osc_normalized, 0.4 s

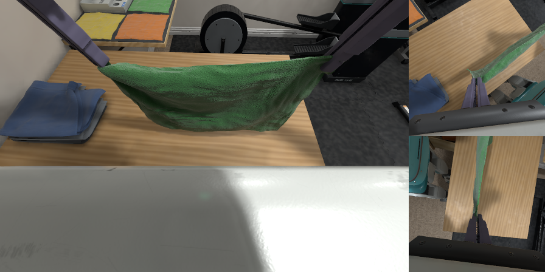R 385 -235 1133, 9 17 -98, 100 -4 9, 3. L 398 203 1133, 14 -22 -97, -50 -86 12, 5. Base. Head 0 63. Camera 133 0 1323, 45 0 -89, 0 -100 0

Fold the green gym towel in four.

[-0.010, -0.005, -0.013, 0.000, 0.000, 0.000, 0.95, -0.012, 0.001, -0.011, -0.001, 0.035, 0.358, 0.90, 0.000, 0.000, 0.000, 0.000, 0.000]
